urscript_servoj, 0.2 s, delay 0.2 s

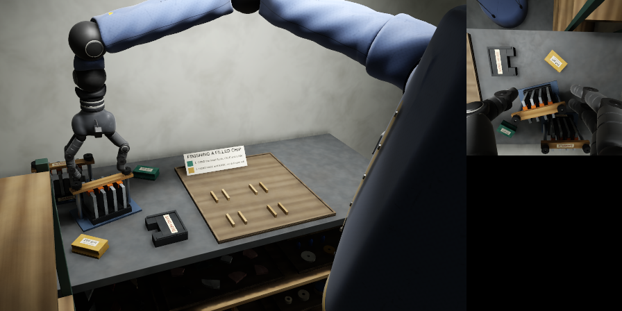R joints 103 19 -114 82 -71 14 103, 879 -62 1089, 2 1 -100, 63 77 2, 97, tips 0 -61 176, 15 59 178, -15 59 178. Torso joints 856. Camera 97 611 1654, 41 -78 -46, -87 -49 5
servoj([1.7973, 0.3241, -1.9940, 1.4380, -1.2364, 0.2398, 1.7991])
rq_move(92)
set_thumb([0.000, -0.061, 0.176])
set_index([0.015, 0.059, 0.178])
set_middle([-0.015, 0.059, 0.178])
set_torso([0.856])

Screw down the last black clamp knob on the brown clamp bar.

servoj([1.8559, 0.3847, -1.9782, 1.6620, -1.2418, 0.2312, 1.9485])
rq_move(88)
set_thumb([0.000, -0.062, 0.176])
set_index([0.015, 0.060, 0.178])
set_middle([-0.015, 0.061, 0.178])
set_torso([0.859])
